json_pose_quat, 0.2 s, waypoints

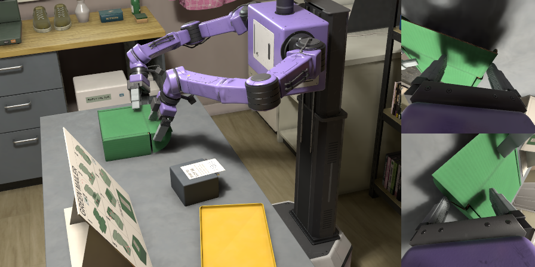R 575 -94 71, 15 62 -77, 40 67 62, 94. L 555 90 81, 37 -28 -89, 5 96 -28, 94. Base. Camera 808 1725 923, -21 -86 -47, -96 27 -5
{"right": {"position": [0.575, -0.094, 0.071], "rotation": [0.001, -0.219, -0.914, -0.342], "gripper": 0.094}, "left": {"position": [0.555, 0.090, 0.081], "rotation": [0.188, -0.001, 0.971, -0.146], "gripper": 0.094}, "base": [0.000, 0.000, 0.000]}

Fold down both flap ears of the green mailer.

{"left": {"position": [0.555, 0.090, 0.080], "rotation": [0.187, -0.002, 0.971, -0.151]}}
